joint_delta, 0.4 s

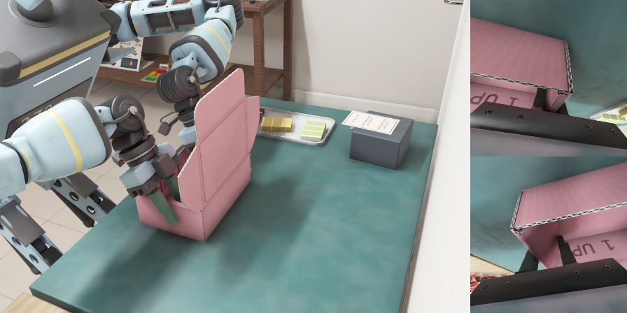R joints 127 37 -97 120 60 -82 -93, 531 -128 45, 47 0 -88, -1 100 -1, 34. L joints 133 24 -107 114 64 -77 -84, 527 69 23, 45 1 -89, 0 100 1, 9. Torso joints 278. Base. Camera 942 -665 583, -39 75 -54, 90 43 -5

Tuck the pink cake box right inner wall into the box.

R498521500505506510481480 L496492490501474497515499 B500500500
